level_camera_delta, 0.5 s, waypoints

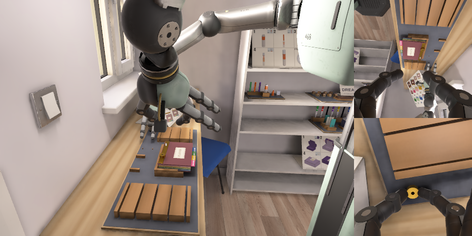R -110 427 897, 0 100 -1, -17 -1 -99, 14, tips 0 -17 144, 23 96 135, 0 15 146, -23 99 132. L -19 183 430, 6 82 57, -100 0 10, 30, tips 0 25 145, 23 -103 129, 0 -23 146, -23 -102 129. Base. Camera 455, 0 38 92, 100 0 0

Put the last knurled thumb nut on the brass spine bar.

R500450500500500500487t500519491i500493505m500473485r500489508 L500500500500500500501t500500500i500500500m500500500r500500500 B500501500
